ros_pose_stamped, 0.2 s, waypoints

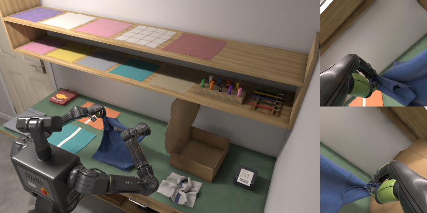R 575 -195 251, 43 -1 -90, 90 0 43, 0, tips 16 43 122, 21 57 125, 4 54 124, -13 51 122, -28 53 110. L 584 124 270, 45 -1 -89, -88 14 -45, 0, tips 15 -41 123, 21 -56 126, 4 -56 125, -13 -50 121, -28 -53 109. Base. Camera -524 -896 1384, 72 38 -58, 47 -88 0
right_pose: {position: {x: 0.5748, y: -0.1946, z: 0.2508}, orientation: {x: 0.692, y: 0.688, z: 0.153, w: 0.159}}
right_gripper: {position: 0.0000}
right_thumb: {thumb_x: 0.0155, thumb_y: 0.0431, thumb_z: 0.1222}
right_index: {index_x: 0.0208, index_y: 0.0568, index_z: 0.1255}
right_middle: {middle_x: 0.0037, middle_y: 0.0540, middle_z: 0.1237}
right_ring: {ring_x: -0.0127, ring_y: 0.0510, ring_z: 0.1220}
right_little: {little_x: -0.0276, little_y: 0.0531, little_z: 0.1096}
left_pose: {position: {x: 0.5843, y: 0.1235, z: 0.2704}, orientation: {x: -0.638, y: 0.735, z: -0.156, w: 0.169}}
left_gripper: {position: 0.0000}
left_thumb: {thumb_x: 0.0153, thumb_y: -0.0410, thumb_z: 0.1229}
left_index: {index_x: 0.0207, index_y: -0.0558, index_z: 0.1258}
left_middle: {middle_x: 0.0039, middle_y: -0.0562, middle_z: 0.1246}
left_ring: {ring_x: -0.0126, ring_y: -0.0501, ring_z: 0.1214}
left_little: {little_x: -0.0280, little_y: -0.0529, little_z: 0.1092}
base: {forward: 0.0000, left: 0.0000, turn_left: 0.000}

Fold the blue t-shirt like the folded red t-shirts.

right_pose: {position: {x: 0.5995, y: -0.1959, z: 0.2282}, orientation: {x: 0.701, y: 0.685, z: 0.139, w: 0.144}}
right_thumb: {thumb_x: 0.0169, thumb_y: 0.0538, thumb_z: 0.1179}
right_index: {index_x: 0.0202, index_y: 0.0476, index_z: 0.1222}
right_middle: {middle_x: 0.0038, middle_y: 0.0524, middle_z: 0.1230}
right_ring: {ring_x: -0.0127, ring_y: 0.0509, ring_z: 0.1220}
left_pose: {position: {x: 0.6117, y: 0.1213, z: 0.2465}, orientation: {x: -0.642, y: 0.738, z: -0.145, w: 0.152}}
left_thumb: {thumb_x: 0.0165, thumb_y: -0.0533, thumb_z: 0.1179}
left_index: {index_x: 0.0203, index_y: -0.0462, index_z: 0.1214}
left_middle: {middle_x: 0.0041, middle_y: -0.0525, middle_z: 0.1229}
left_little: {little_x: -0.0279, little_y: -0.0528, little_z: 0.1092}
base: {forward: -0.0001, left: 0.0000, turn_left: 0.000}
